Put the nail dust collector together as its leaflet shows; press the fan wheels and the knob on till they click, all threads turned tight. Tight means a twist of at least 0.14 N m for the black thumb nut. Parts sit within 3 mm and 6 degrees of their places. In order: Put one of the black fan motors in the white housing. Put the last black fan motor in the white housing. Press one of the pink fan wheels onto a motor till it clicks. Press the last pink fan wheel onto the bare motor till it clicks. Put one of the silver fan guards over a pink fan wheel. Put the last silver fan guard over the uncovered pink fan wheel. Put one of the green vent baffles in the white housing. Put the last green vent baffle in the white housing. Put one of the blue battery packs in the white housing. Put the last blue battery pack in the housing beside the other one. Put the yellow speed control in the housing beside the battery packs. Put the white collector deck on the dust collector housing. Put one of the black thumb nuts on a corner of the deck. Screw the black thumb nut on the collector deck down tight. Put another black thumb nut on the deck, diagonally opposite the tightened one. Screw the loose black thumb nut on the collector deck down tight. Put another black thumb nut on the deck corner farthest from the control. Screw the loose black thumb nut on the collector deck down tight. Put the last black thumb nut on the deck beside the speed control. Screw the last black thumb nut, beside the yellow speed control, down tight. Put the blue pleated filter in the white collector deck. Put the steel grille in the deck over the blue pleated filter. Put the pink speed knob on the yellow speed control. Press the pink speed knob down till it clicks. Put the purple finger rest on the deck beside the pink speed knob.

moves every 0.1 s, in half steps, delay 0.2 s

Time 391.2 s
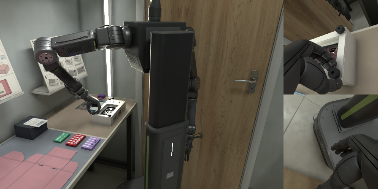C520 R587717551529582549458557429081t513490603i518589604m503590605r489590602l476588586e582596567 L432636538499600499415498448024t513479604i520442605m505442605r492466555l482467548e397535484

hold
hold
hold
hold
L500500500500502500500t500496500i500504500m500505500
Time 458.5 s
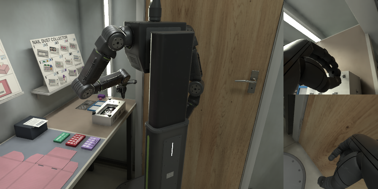C520 R555713569487597478492522597022t512515604i513564605m505537562r491534555l482533549e585596549 L472630589500600500525500403013t513474604i520448605m505448605r492464547l482465543e427587509

L502510499
L502512499501500502500
L500512498
L500512500
L500512500
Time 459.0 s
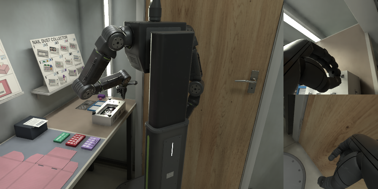C520 R555713569487597478492522597022t512515604i513564605m505537562r491534555l482533549e585596549 L472632589498600500525501403013t513474604i520448605m505448605r492464547l482465543e428588509

L500512500
L500512498
L500512498
L500510498
hold
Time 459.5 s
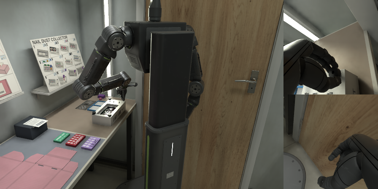C520 R555713569487597478492522597022t512515604i513564605m505537562r491534555l482533549e585596549 L472634589498600500525501403013t513474604i520448605m505448605r492464547l482465543e429588508

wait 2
Lt502490498
hold
L500500498500520500500
L500500500499556498500e444460509
L500502498499590498500
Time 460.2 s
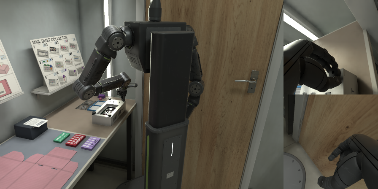C520 R555713569487597478492522597022t512515604i513564605m505537562r491534555l482533549e585596549 L472635589498600500522501403013t513474605i520448605m505448605r492464547l482465543e428588508

L500500498499610496500
L500500498499616498500
L500500498499618498500
L500500498499618498500
L499500498499616498500
